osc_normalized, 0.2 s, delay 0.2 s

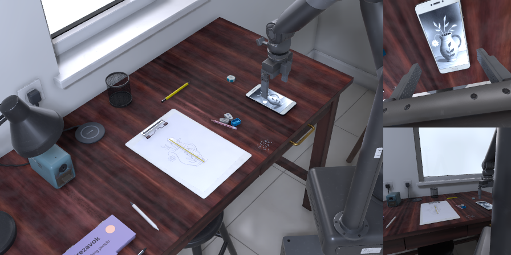R 495 260 76, 0 1 -100, 71 -71 -1, 102. Camera -859 551 1207, 72 0 -69, -4 -100 -4

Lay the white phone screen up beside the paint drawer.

[-0.063, -0.035, 0.117, 0.000, 0.000, 0.000, -1.00]
